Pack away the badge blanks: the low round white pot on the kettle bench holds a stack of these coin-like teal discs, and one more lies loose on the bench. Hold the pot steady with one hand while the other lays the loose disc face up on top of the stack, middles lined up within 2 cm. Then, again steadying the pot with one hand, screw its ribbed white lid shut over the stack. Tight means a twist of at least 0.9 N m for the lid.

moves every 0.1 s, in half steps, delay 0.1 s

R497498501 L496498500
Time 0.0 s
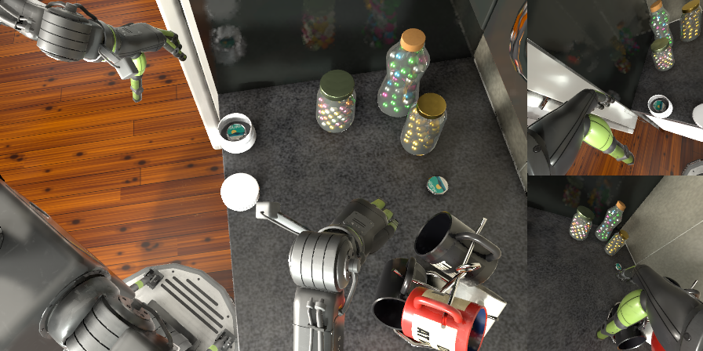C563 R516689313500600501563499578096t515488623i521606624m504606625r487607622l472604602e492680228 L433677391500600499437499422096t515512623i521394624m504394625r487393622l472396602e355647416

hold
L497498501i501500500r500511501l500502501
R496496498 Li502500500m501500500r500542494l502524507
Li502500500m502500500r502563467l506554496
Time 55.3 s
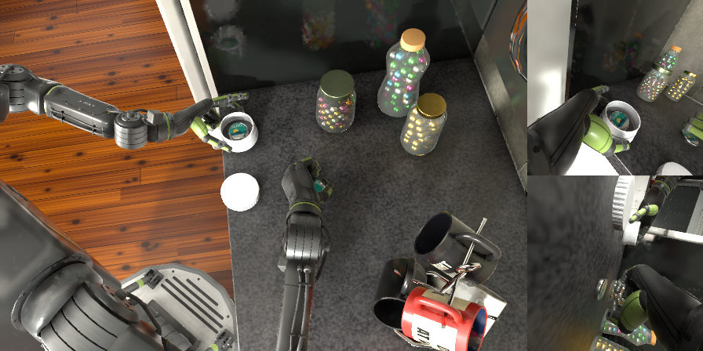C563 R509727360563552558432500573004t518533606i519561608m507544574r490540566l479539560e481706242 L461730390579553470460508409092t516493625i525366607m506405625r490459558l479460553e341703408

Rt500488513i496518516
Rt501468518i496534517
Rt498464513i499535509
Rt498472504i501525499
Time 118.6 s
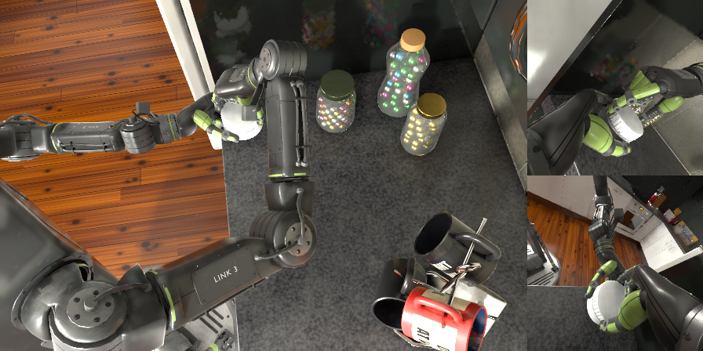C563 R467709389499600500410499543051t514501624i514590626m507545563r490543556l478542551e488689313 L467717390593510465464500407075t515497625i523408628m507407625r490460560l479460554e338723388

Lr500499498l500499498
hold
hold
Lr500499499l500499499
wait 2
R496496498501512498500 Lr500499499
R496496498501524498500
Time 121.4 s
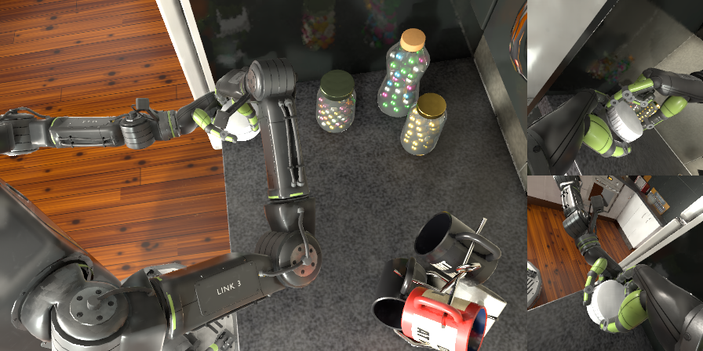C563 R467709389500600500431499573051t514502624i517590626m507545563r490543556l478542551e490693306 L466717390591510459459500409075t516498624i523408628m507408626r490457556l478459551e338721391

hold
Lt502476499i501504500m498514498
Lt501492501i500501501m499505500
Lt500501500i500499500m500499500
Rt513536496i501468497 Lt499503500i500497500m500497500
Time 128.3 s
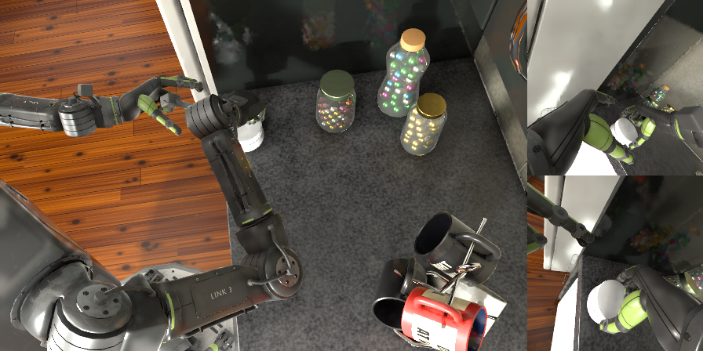C563 R466724391500600500542500591055t514500624i516594625m507545563r490543556l478542551e482707303 L439709394591526468467500406096t515511623i523397625m507396625r490460566l479461559e313705400

Rt501489499m500499507r500497503l501497503
Rt501492499i499506499m500498507r500498506l501498506
Rt501497500m500500506r500499504l501498505
Rm500500505r500500503l500500502
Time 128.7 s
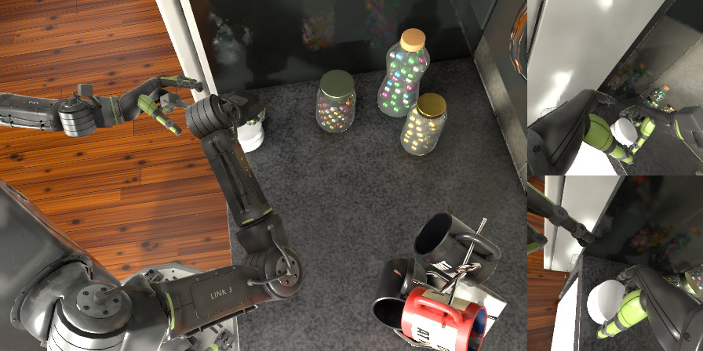C563 R466724391500600500542500591069t514489623i516603624m507544569r490540559l479540554e482707303 L439709395591526468467500406096t515511623i523397625m507396625r490460566l479461559e313705400

Rr500500502l500500502
Rr500500502
Rr500500502
Rr500500502l500500502
Rr500500502
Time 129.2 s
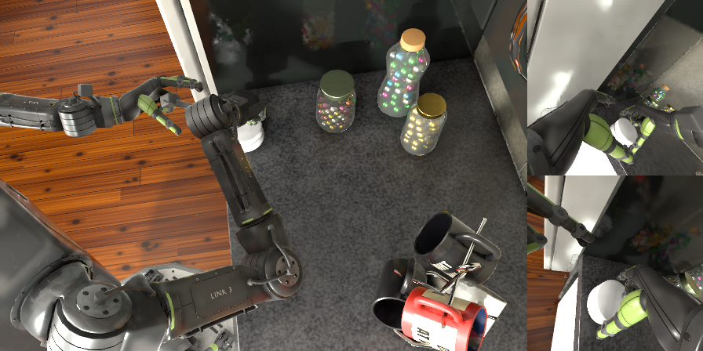C563 R466724391500600500542500591069t515489623i515604624m507543574r490540565l478539559e482707303 L439709395591526468467500406096t515511623i523397625m507396625r490460566l479461559e313705400

R499494497
R499490497
R499478497l501500500
R499466497500498500500
R501450498
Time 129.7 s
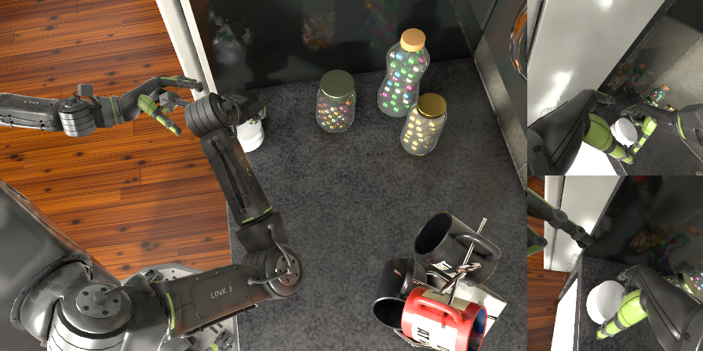C563 R466722391500600500542500591069t515489623i515604624m507543574r490540566l478539559e482706304 L439709395591526468467500406096t515511623i523397625m507396625r490460566l479461559e313705400

R501434498499498502500
R499426497
R499426497
R501438498
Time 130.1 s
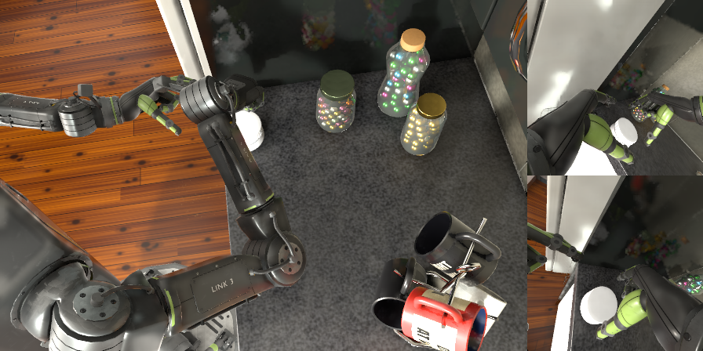C563 R466708391500600500541501591069t515489623i515604624m507543574r490540566l479539559e484699310 L439709395591526468467500406096t515511623i523397625m507396625r490460566l479461559e313705400

R501454498
R499472497
hold
hold
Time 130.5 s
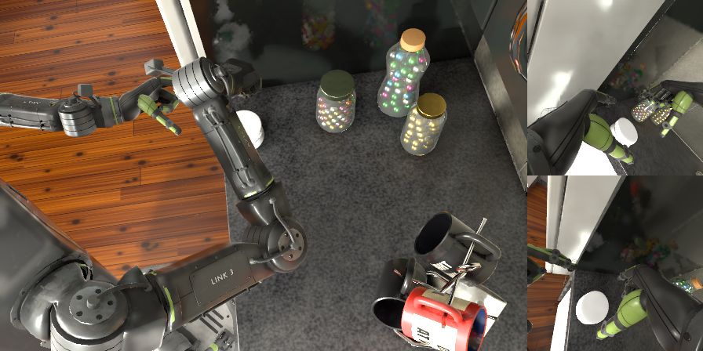C563 R466699391500600500541501591069t515489623i515604624m507543574r490540566l479539559e485695313 L439709395591526468467500406096t515511623i523397625m507396625r490460566l479461559e313705400

hold
hold
hold
hold
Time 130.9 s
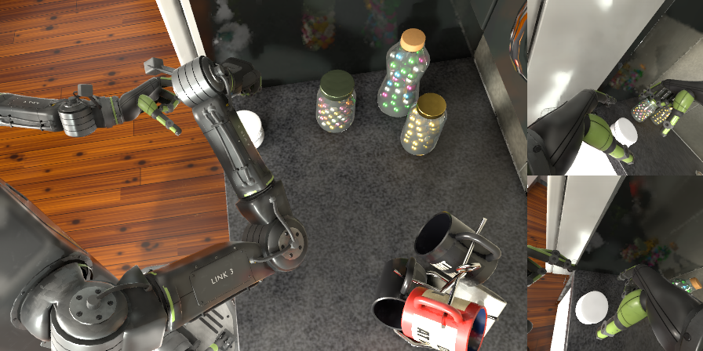C563 R466699391499600499541501591069t515489623i515604624m507543574r490540566l479539559e485696313 L439709394591526468467500406096t515511623i523397625m507396625r490460566l479461559e313705400

hold
hold
hold
hold
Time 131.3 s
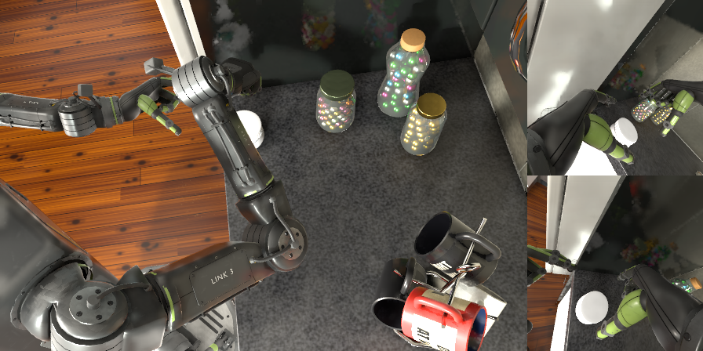C563 R466699391499600499541501591069t515489623i515604624m507543574r490540566l479539559e485696313 L439709395591526468467500406096t515511623i523397625m507396625r490460566l479461559e313705400

hold
hold
hold
hold
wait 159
done
